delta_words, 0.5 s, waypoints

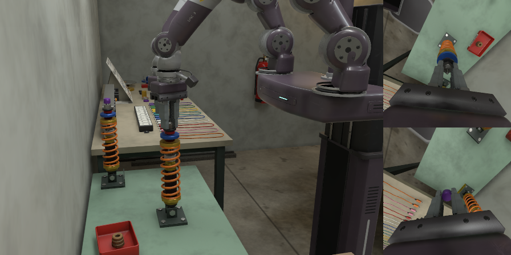R -106 285 1225, 0 100 0, -54 0 -84, 23. L -64 268 972, 0 100 0, -79 0 -61, 21. Base. Camera 1274, 0 28 96, 100 0 0

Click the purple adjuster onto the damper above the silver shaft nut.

R up 54 near 6 tipaway 0 close 23 L down 2 near 2 tipnear 1 cw 60 close 21 B501501500
